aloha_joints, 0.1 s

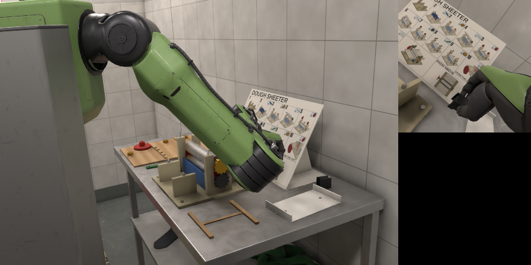R joints -8 42 111 -72 65, 460 -439 111, 18 -12 -98, 68 -70 21, 19, tips 15 30 124, 21 63 125, 4 63 125, -13 58 122. Torso joints 831. Base. Camera -620 -407 533, 95 16 -28, 15 -99 -6
[-0.133, 0.738, 1.937, -1.253, 1.131, 0.19, 0.015, 0.030, 0.124, 0.021, 0.063, 0.125, 0.004, 0.063, 0.125, -0.013, 0.058, 0.122, 0.831, 0.000, 0.000, 0.000]

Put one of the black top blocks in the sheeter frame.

[-0.240, 0.831, 2.026, -1.136, 1.156, 0.03, 0.016, 0.044, 0.120, 0.021, 0.054, 0.122, 0.004, 0.057, 0.123, -0.013, 0.058, 0.122, 0.831, 0.000, 0.000, 0.000]
